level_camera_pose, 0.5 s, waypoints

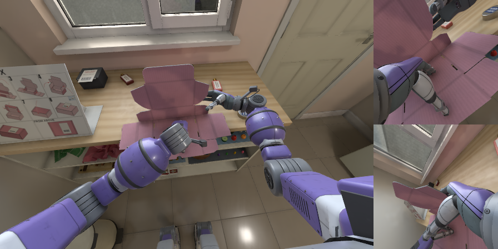R 60 395 407, -92 -4 -39, -39 21 90, 96, tips 15 -12 123, 22 104 125, 4 106 125, -11 108 121. L -16 516 299, 0 100 4, 1 4 -100, 96, tips 15 11 123, 21 -103 125, 4 -105 125, -13 -105 122. Base. Head -6 54. Camera 1391, 0 81 59, 100 0 0
R515599352408496461461521590096t500500500i500500500m500500500r500500500 L496629325500600504501504400096t500500500i500500500m500500500r500500500 B500500500 E500500

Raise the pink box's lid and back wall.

R519604342421516441441503580096i500501500m499499500r498496500 L496631324500600499501499400096t501500500i500498500m500502501r500499500
